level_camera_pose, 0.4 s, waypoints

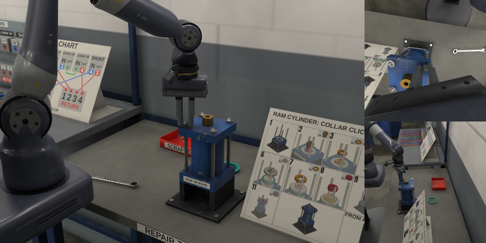R 2 419 1080, 0 100 0, -99 0 17, 17. Base. Camera 665, -1 36 93, 100 2 0
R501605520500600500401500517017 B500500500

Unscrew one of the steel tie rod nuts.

R501605520500600501424500435012
